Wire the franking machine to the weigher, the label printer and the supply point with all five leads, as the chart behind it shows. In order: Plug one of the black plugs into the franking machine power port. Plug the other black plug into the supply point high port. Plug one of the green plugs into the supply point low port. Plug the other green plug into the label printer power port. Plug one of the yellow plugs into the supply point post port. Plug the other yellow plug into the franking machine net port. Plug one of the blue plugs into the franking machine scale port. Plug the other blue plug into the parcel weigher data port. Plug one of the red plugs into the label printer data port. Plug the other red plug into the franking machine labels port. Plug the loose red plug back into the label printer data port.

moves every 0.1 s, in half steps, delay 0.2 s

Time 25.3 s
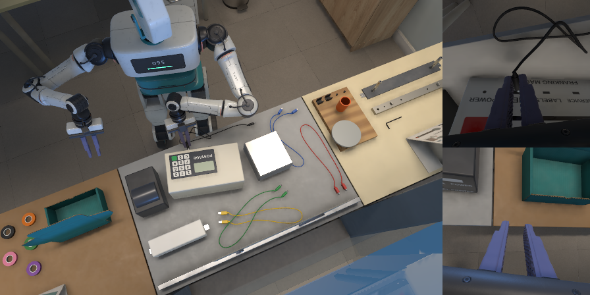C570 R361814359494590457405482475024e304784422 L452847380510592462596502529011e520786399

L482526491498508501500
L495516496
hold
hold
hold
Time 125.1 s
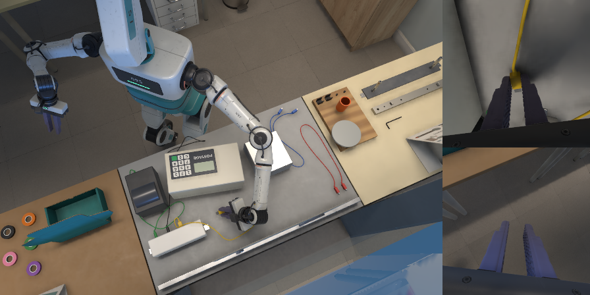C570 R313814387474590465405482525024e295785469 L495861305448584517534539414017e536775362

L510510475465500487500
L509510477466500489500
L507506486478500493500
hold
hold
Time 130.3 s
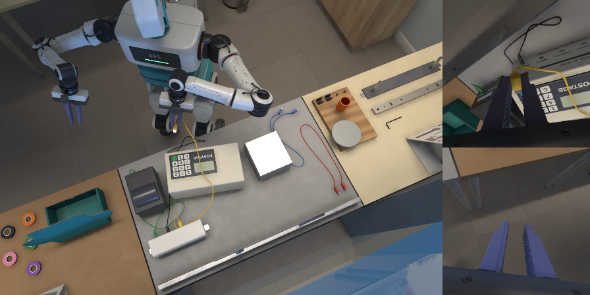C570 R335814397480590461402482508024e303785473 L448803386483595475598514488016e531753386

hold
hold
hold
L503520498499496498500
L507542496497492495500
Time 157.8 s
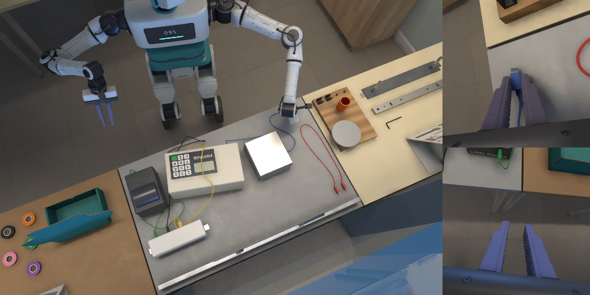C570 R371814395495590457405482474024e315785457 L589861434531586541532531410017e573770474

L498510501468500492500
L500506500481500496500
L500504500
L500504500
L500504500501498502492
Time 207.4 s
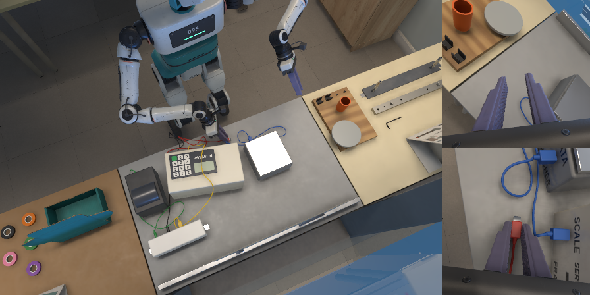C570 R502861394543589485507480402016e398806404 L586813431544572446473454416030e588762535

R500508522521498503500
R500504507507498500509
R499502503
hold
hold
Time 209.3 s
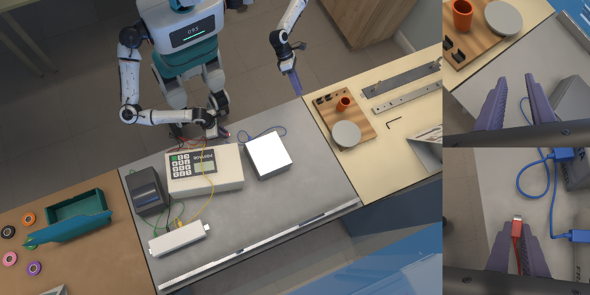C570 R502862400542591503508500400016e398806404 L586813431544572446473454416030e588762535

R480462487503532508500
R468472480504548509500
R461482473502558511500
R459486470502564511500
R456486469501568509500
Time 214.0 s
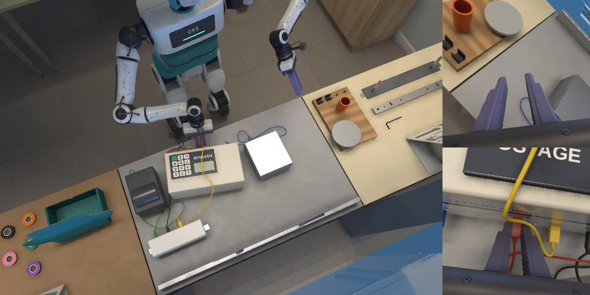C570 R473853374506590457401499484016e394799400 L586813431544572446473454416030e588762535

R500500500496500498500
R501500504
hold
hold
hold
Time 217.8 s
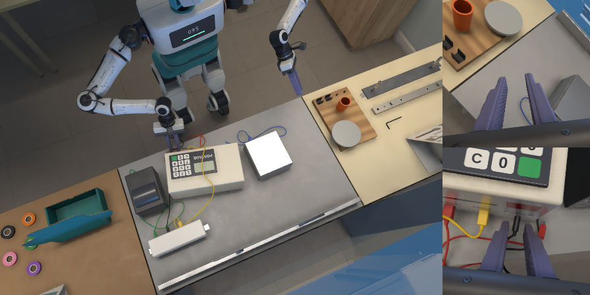C570 R442847373507591459401500484024e362783406 L586813431544572446473454416030e588762535

R500518493
R499512496e502496499
R501506497
hold
hold
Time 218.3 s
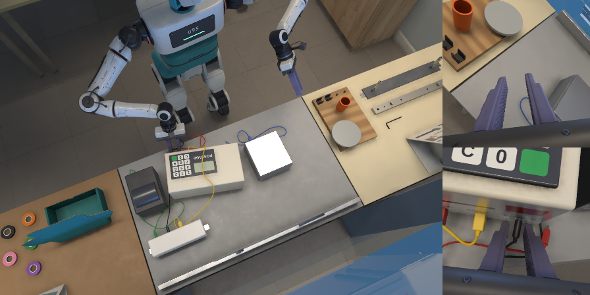C570 R442853370507591458401500484024e363785406 L586813431544572446473454416030e588761535

R500500500500500500476
hold
hold
hold
hold
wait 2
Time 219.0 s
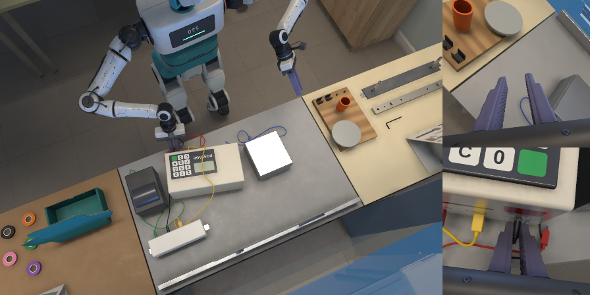C570 R442853370506591458401500484011e363785406 L586813431544572446473454416030e588761535

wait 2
R503500498
R504500495
R505500489
R506500484499500498500
R506500479
R507500478
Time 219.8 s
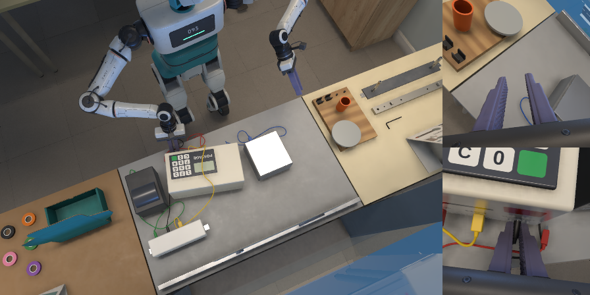C570 R442853370506591459401499484010e364785406 L586813431544572446473454416030e588761535

R507500474
R501502497500500500500
R503500498496500498500
hold
hold
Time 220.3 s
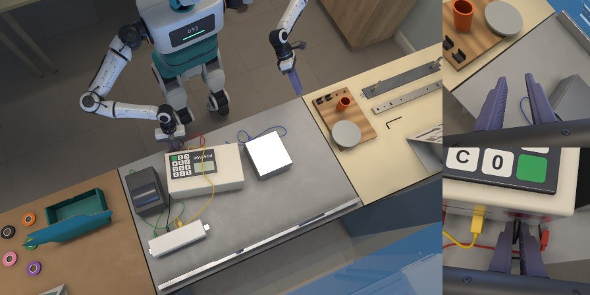C570 R442853369505592461401499485010e364785405 L586813431544572446473454416030e588761535

hold
hold
R505500497497498499500
R504498499496498498500
R505498504
hold
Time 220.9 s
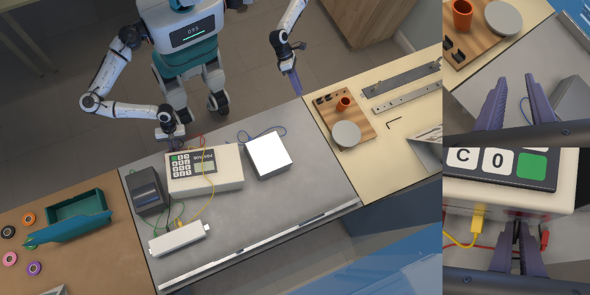C570 R442853369505591459401499485010e364785406 L586813431544572446473454416030e588761535

hold
hold
R504498507
R504498509
hold
hold
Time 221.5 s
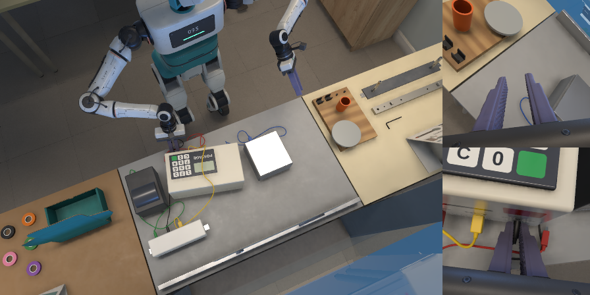C570 R442853369506590458401499485010e364785406 L586813431544572446473454416030e588761535

hold
R501498502500500500500
hold
hold
hold
R500500500
hold
hold
hold
R500500500500500500514
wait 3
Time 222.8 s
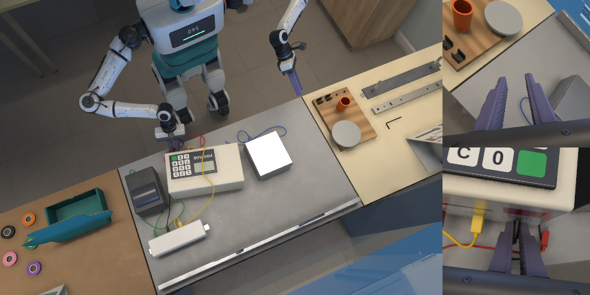C570 R442853369506590458401499485010e363785406 L586813431544572446473454416030e588761535

hold
hold
R499496503
R502486511
R499472517502500499500
R490460521502502499500
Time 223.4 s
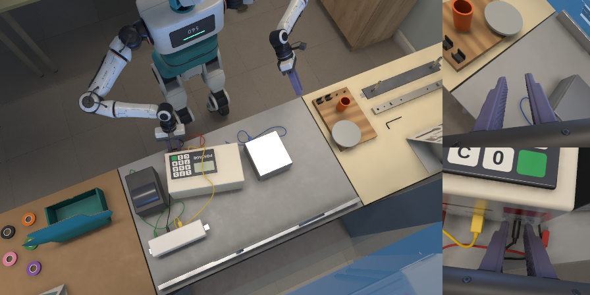C570 R442853370506590458401500485024e363785406 L586813431544572446473454416030e588761535

R475458517503508501500
R452476508507514500500
R437498499507516500503
R447520492507516500500
R467530490506512501500
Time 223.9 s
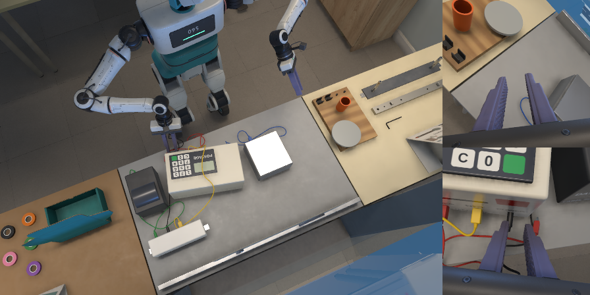C570 R436844374504591460400500490024e359781408 L586813431544572446473454416030e588761535

R483530492503508501500
R491520494
R498510497
hold
hold
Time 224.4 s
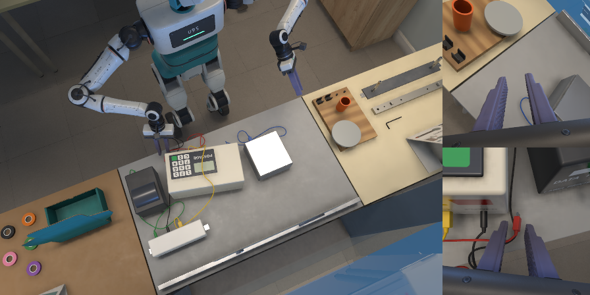C570 R428850372501593463400501500027e354780411 L586813431544572446473454416030e588761535

R499502498
R498518494
R499534488
R499538488
R500532493
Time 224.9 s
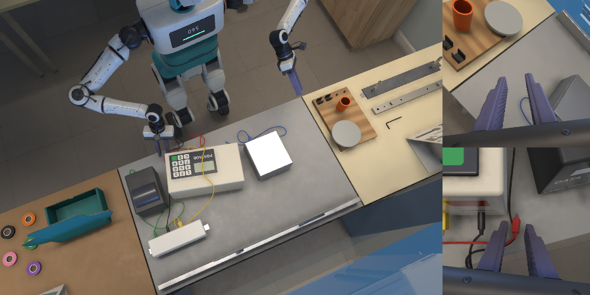C570 R428853371500593463400500500027e354781411 L586813431544572446473454416030e588761535

R499526496
R501518497
R500512500
R500506500
hold
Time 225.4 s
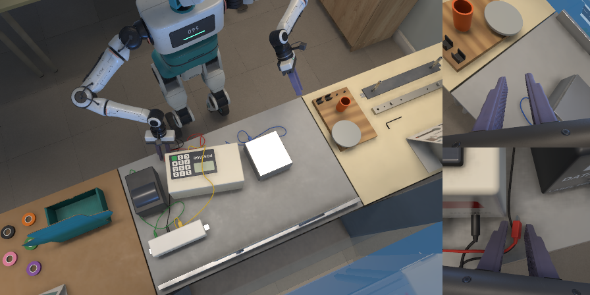C570 R428861369500593463400500500027e356784411 L586813431544572446473454416030e588761535

hold
R500500500498500501472
hold
hold
hold
hold
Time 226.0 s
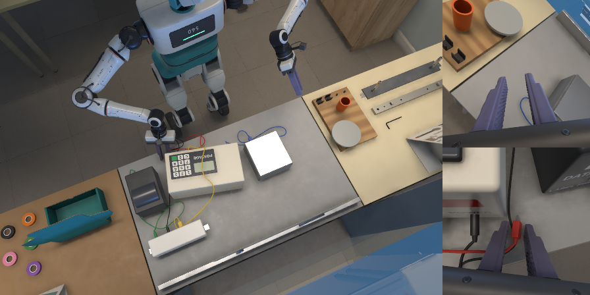C570 R428861369500593462400500500015e356784411 L586813431544572446473454416030e588761535

hold
R494488499500496500500
R489476498497490499500
R471476495494486499500
R451482491493482497500
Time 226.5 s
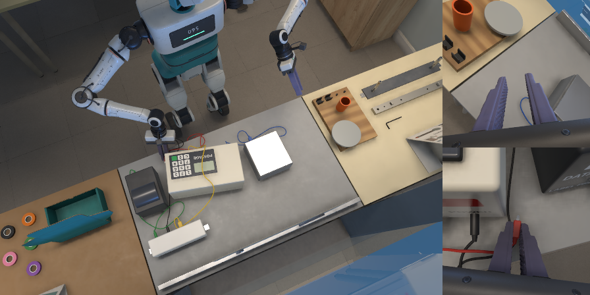C570 R427860369500593462400500499011e355783411 L586813431544572446473454416030e588761535

R436492490492478498500
R433502489491476497500
R443514490492480498500
R459520489493484500500
R477520491493488500500
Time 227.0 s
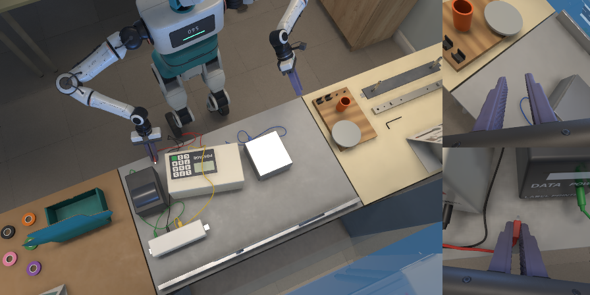C570 R414857367509590457402501481011e342772423 L586813431544572446473454416030e588761535

R491518497
R497510499498498501500
R500504500500498500500
hold
hold
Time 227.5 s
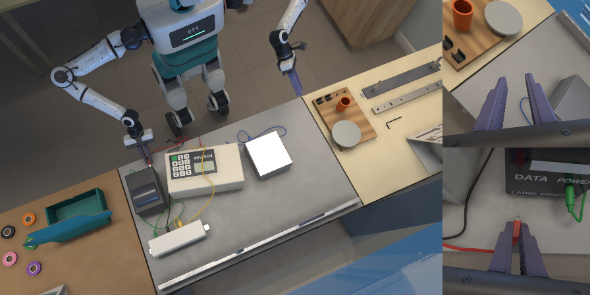C570 R408861365514587453404500472011e339769427 L586813431544572446473454416030e588761535

hold
hold
hold
hold
hold
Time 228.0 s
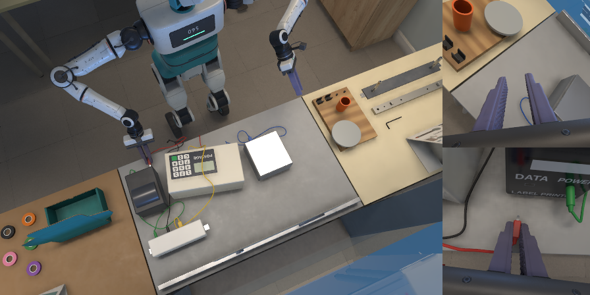C570 R408862365514588454404500471011e339769427 L586813431544572446473454416030e588761535

hold
hold
hold
hold
hold
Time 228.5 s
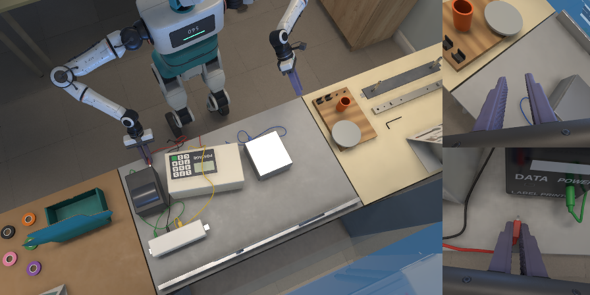C570 R408862365514588454404500471011e339769427 L586813431544572446473454416030e588761535

hold
hold
hold
R507500488
R516500477
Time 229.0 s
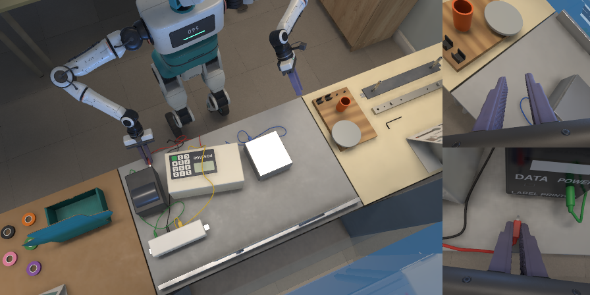C570 R408861365514588454404500471011e339769427 L586813431544572446473454416030e588761535

R518500476
R515500483500500500510
R509500489500500500509
hold
hold
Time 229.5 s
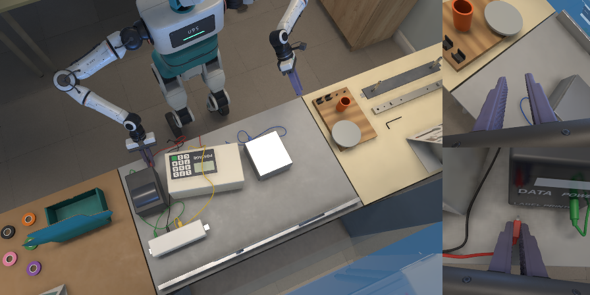C570 R411862361514588454404500471011e341772424 L586813431544572446473454416030e588761535

R500498500
R499488503
R499478506
R496472505502500492500
R492474503508500483500
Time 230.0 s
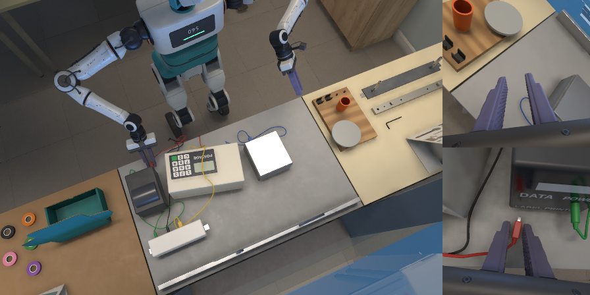C570 R412861360514588454404500471020e341772423 L586813431544572446473454416030e588761535

R490478499515498471500
R488482493520498461500
R491484489518498462500
R492486488515498468500
R494490494511500476500
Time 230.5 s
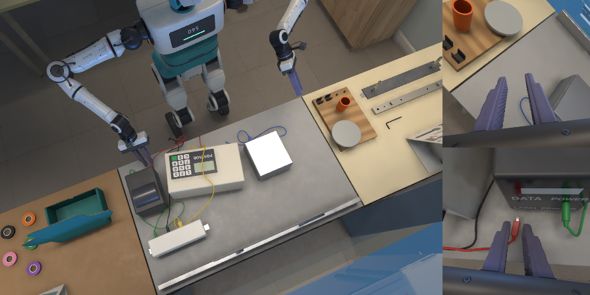C570 R410854361532587463407523472020e336764430 L586813431544572446473454416030e588761535

R496494498506500484500
R499496498
hold
hold
R501502502
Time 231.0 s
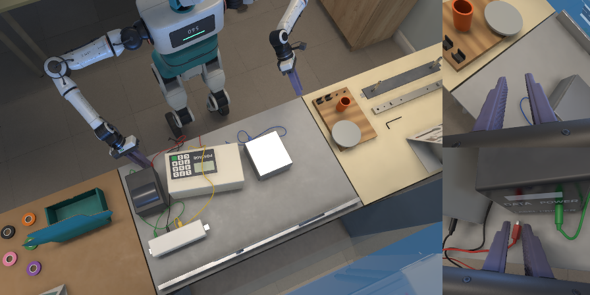C570 R408852358549582470413542474020e335762432 L586813431544572446473454416030e588761535

hold
R499504503502506499500
R501506504502512499500
R501506504500512500500
R502506503500508500500
R502512503500504500500
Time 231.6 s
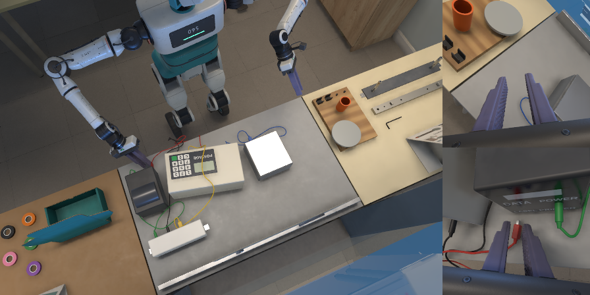C570 R408852359548582469412543478020e335762432 L586813431544572446473454416030e588761535

R502520503500502500500
R503524501
R504524499
R504520499
R500514500
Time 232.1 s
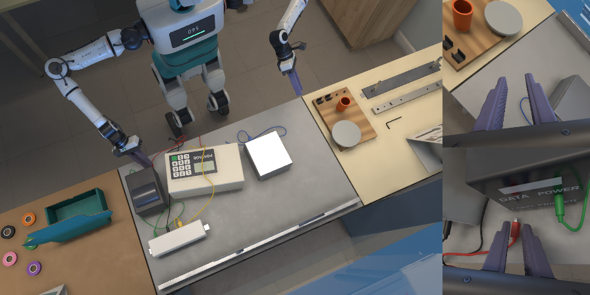C570 R409856360546582467411543482020e336763431 L586813431544572446473454416030e588761535

R500510500
R501508502
R506506501
R509504503
R512506504
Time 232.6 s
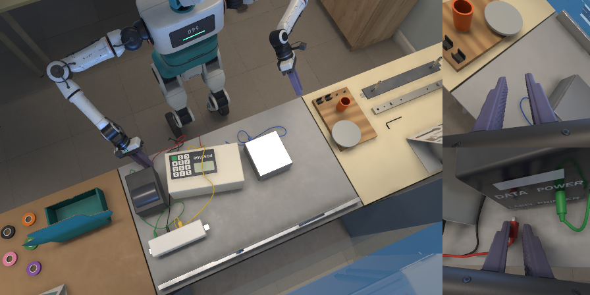C570 R409860360547582467412543481020e336765430 L586813431544572446473454416030e588761535

R512506504
R509506503
R508506502
hold
hold
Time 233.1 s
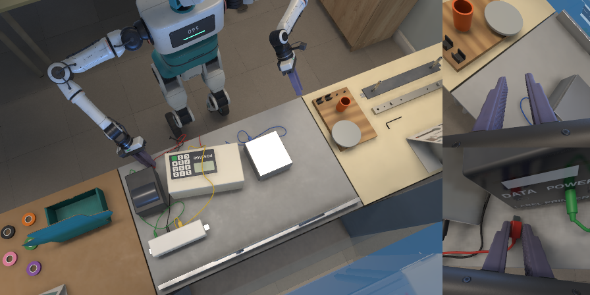C570 R412861360547582467411543482020e337766429 L586813431544572446473454416030e588761535

hold
R504502499500500500495
hold
hold
hold
